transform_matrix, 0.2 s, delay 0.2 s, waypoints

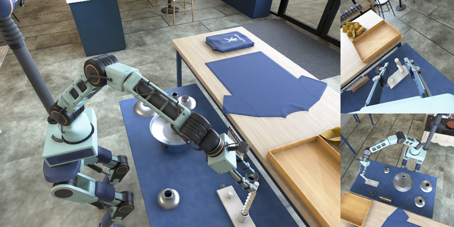R 622 -498 327, 59 -26 -76, -40 -92 0, 50. Base. Camera 305 -819 991, 16 71 -68, 97 -25 -4
matrix: 0.702 -0.397 0.592 0.622 -0.302 -0.918 -0.257 -0.498 0.645 0.002 -0.764 0.327; gripper: 0.050
base: 0.000 0.000 0.000

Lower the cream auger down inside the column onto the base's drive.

matrix: 0.701 -0.404 0.588 0.646 -0.308 -0.915 -0.262 -0.507 0.644 0.002 -0.765 0.293; gripper: 0.010
